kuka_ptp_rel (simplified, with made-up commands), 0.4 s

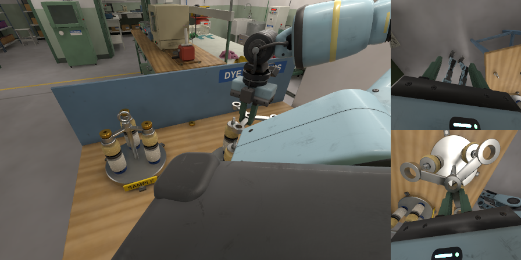R joints 69 142 -60 128 -62 72 94, 162 -552 271, 0 1 -100, -97 24 0, 18. L joints 126 56 -81 120 -73 104 -96, 398 253 317, 0 1 -100, 31 -95 -1, 64. Torso joints 449. Base. Head -66 38. Camera 124 -79 577, 32 -72 -61, -91 -41 0

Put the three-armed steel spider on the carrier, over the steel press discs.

R: PTP_REL {A1 3.09, A2 -2.36, A3 -3.05, A4 1.13, A5 -4.20, A6 -0.13, A7 3.02}
R: GRIP(0.2)
